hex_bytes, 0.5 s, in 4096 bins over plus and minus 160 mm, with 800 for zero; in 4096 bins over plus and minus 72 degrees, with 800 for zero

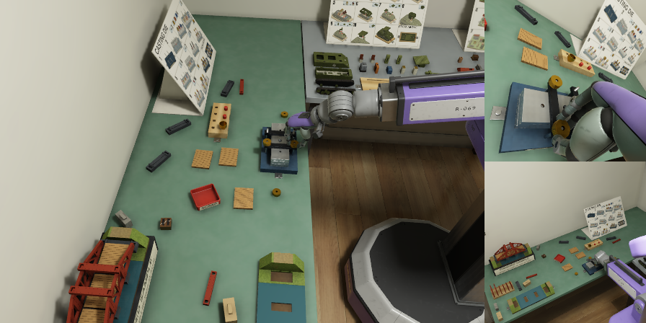R 188 898 877, 1 100 -1, -80 1 60, 17, tips 15 32 121, 23 65 123, 5 63 122, -8 28 65, -17 31 57. Base. Camera 975, 1 75 66, 100 -2 0

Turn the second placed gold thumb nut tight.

80380A7FD807807E9BFAC8008008007FE7F37FC8008008008028037EB800800800800800800
